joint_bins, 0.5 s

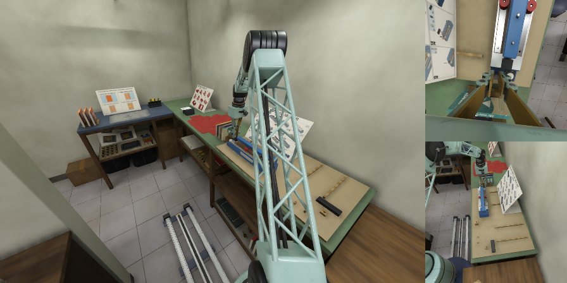R joints 34 45 77 0 58 -33, 789 -513 96, 0 0 -100, 1 100 0, 14. Torso joints 46. Base. Camera 56 162 648, 72 -45 -53, -53 -85 0

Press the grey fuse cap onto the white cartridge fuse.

128 128 128 128 128 128 42 128 128 128 128
